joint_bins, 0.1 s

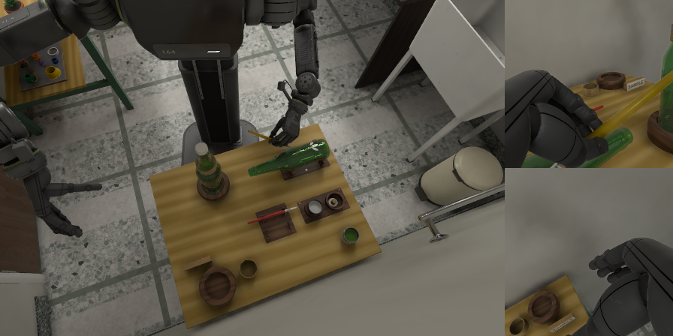R joints 80 64 -65 112 78 -65 99, 548 -189 422, 11 75 -65, 84 -42 -34, 81, tips 13 -10 103, 18 89 104, 3 90 105, -11 90 102, -24 88 86. L joints -58 20 19 133 90 -31 -30, 263 219 149, 28 -63 -72, -95 -7 -30, 6, tips 13 -28 105, 17 -47 106, 4 -47 105, -11 -47 103, -23 -42 92. Torso joints 819. Base. Camera 692 121 998, -36 3 -93, 3 100 2

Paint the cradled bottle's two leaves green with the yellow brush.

128 128 128 128 128 128 128 255 128 128 128 128 128 128 128 128 128 128 128 128 128 128 128 129 130 132 125 133 126 126 0 128 128 128 128 128 128 128 128 128 128 128 128 128 128 128 128 128 128 128
